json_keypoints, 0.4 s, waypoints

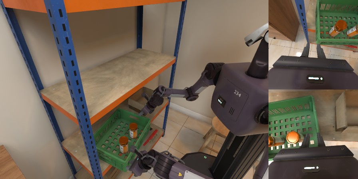R 498 -323 174, 44 -35 -83, -63 -78 0, 25. L 628 72 181, 49 -40 -78, -63 -78 0, 25. Camera 667 507 941, -12 -83 -55, -99 14 0
{"right": {"points": [446.1, -281.4, 273.6, 512.6, -306.0, 174.2, 484.2, -340.9, 174.0]}, "left": {"points": [570.1, 119.1, 274.1, 614.1, 54.1, 180.6, 642.5, 89.0, 180.5]}}

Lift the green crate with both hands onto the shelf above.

{"right": {"points": [456.7, -293.8, 269.2, 534.8, -307.4, 171.6, 487.9, -365.9, 171.1]}, "left": {"points": [579.1, 104.0, 271.7, 612.7, 29.5, 176.2, 659.5, 88.1, 176.4]}}
